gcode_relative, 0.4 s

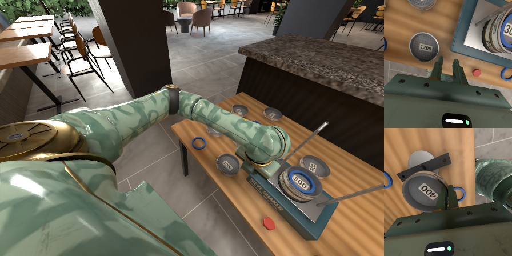R 354 -391 122, 0 -1 -100, -97 26 0, 4. L 447 18 137, 26 -7 -96, -19 -98 1, 24. Base. Camera 159 50 575, 51 43 -74, 64 -77 0

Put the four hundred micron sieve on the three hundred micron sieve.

T1 G91 G1 X3.7 Y90.6 Z22.7 A0.0 B0.0 C0.0 S0.0
T2 G91 G1 X12.0 Y91.8 Z-19.2 A0.3 B0.2 C2.3 S24.2
